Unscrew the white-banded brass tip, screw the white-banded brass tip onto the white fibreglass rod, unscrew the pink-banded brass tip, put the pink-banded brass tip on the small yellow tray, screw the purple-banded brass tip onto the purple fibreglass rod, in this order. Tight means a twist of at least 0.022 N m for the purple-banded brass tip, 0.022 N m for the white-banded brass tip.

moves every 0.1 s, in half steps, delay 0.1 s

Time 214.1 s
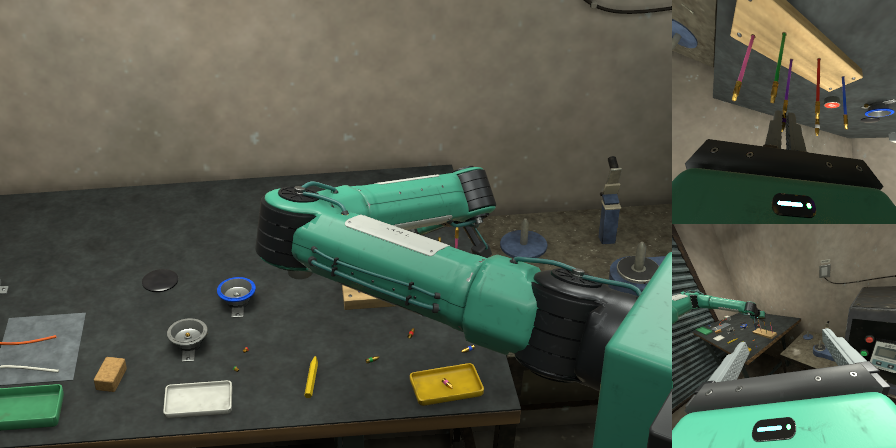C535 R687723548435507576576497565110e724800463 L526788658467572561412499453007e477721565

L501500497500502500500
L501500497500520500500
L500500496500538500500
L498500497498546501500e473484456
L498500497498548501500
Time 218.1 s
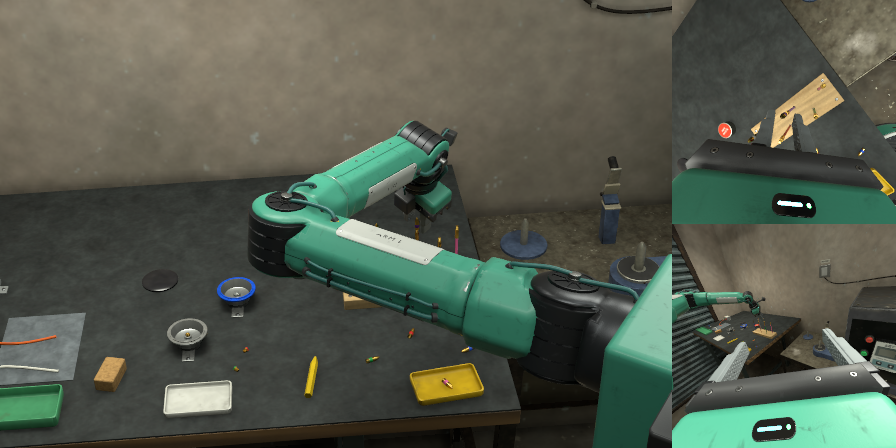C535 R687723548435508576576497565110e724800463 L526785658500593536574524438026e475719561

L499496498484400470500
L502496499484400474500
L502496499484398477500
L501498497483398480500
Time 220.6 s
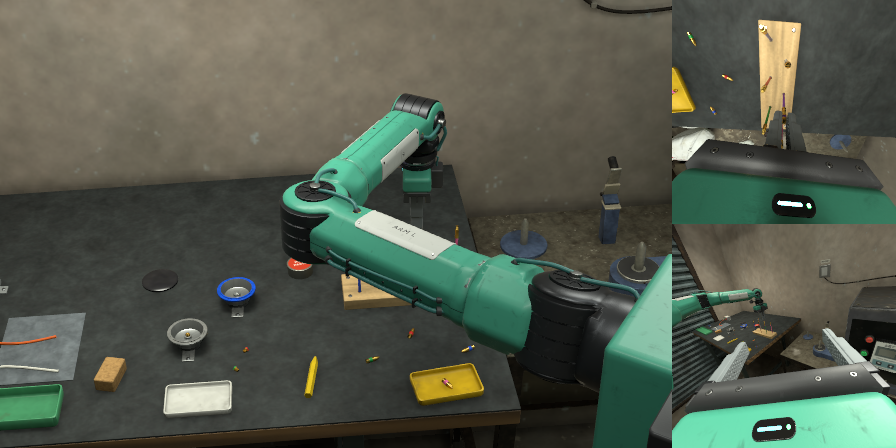C535 R687723548435508576576497565110e724800463 L526787659500600500508500600007e485725575

L501498497500618500500
L501498497500622500500
L501498497500622500500
L501498497500624500500
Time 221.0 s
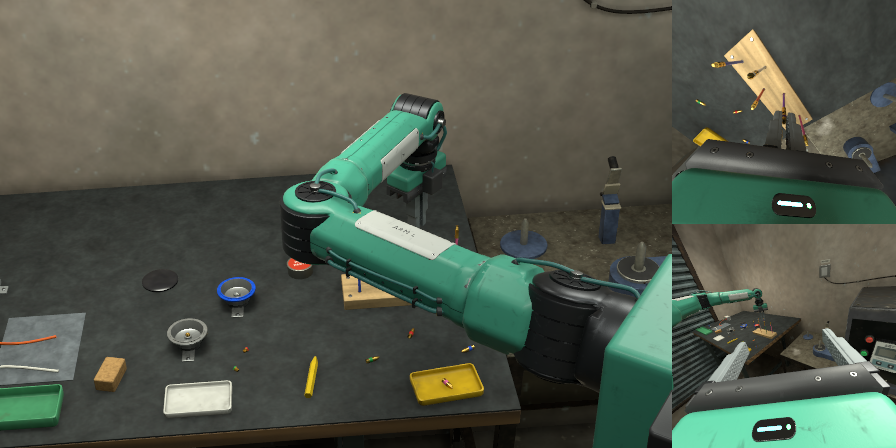C535 R687723548435508576576497565110e724800463 L526787659500600500582500558007e485725575

L501498497500624500500
L500498496500622500500
L500498496500622500500
L500498496500622500500
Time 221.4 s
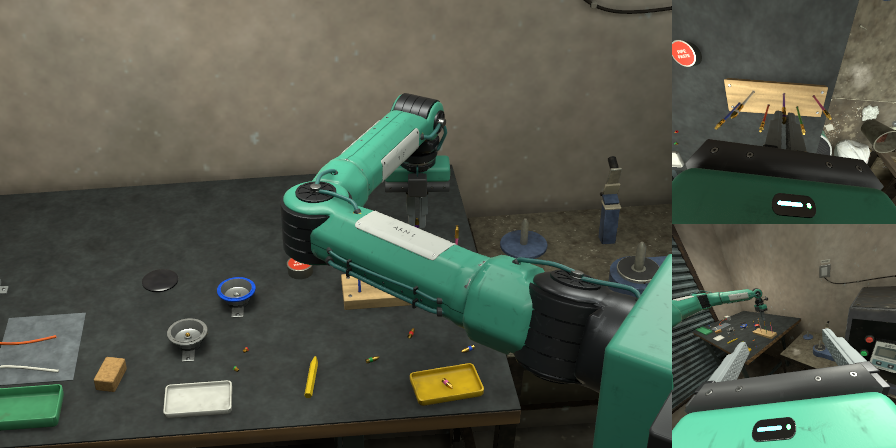C535 R687723548435508576576497565110e724800463 L526787659500600500599500484007e485725575

L500498496500622500500
L500498496500622500500
L500498496500624500500
L501498497500624500500
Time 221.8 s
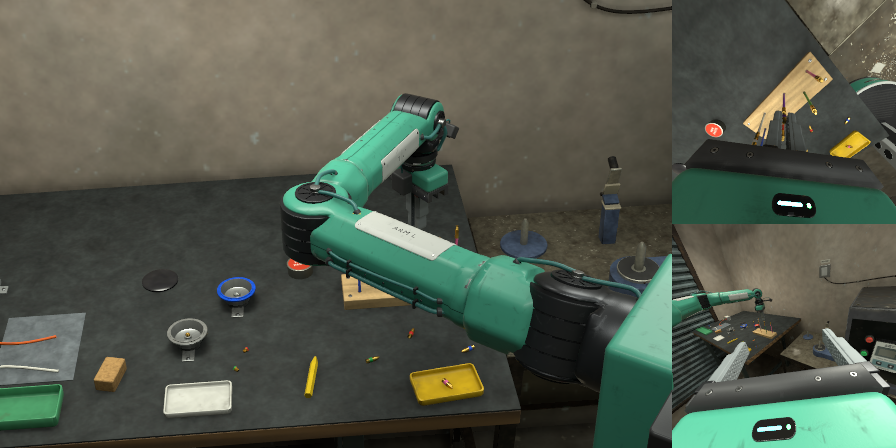C535 R687723548435508576576497565110e724800463 L526787659500600500550500414007e485725575

L499498498500624500500e501496506
L499498498500622500500
L499498498501622502500
L499498498501622502500
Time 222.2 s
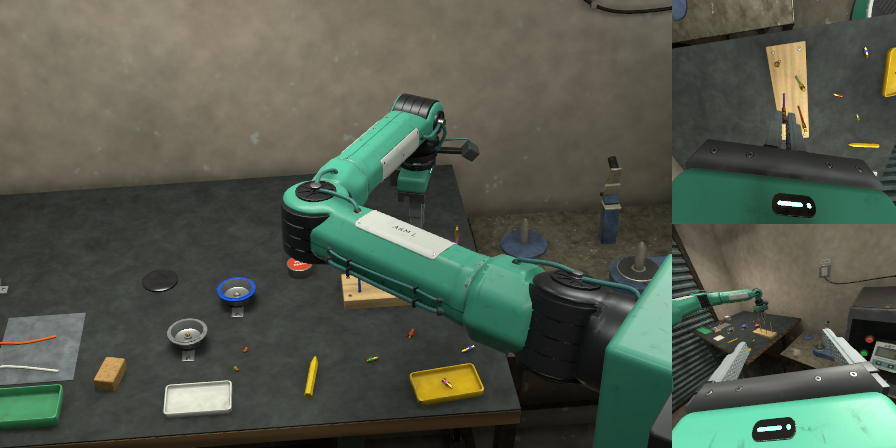C535 R687723548435507576576497565110e724800463 L526787659501600500464500407007e485725575

L499498498500624500500
L499498498500624500500
L499498498501624502500
L499498498501614502500
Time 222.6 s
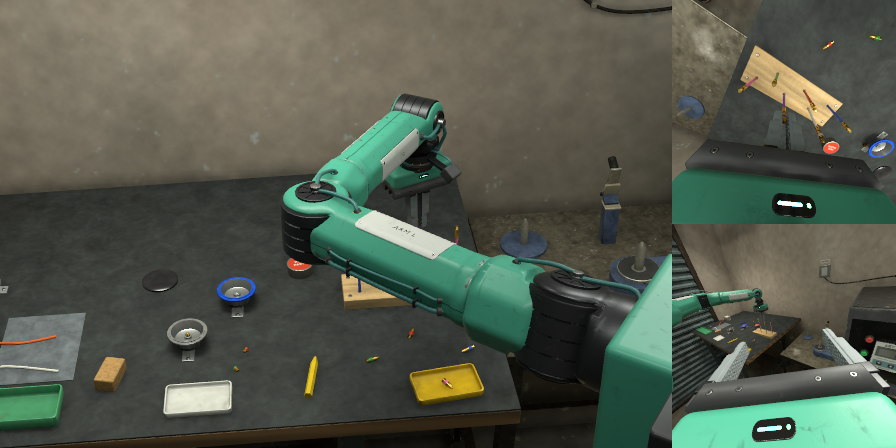C535 R687723548435507576576497565110e724800463 L526787659501600500405500469007e485725575

L499498498500572500500
L499498498500528500500
hold
hold
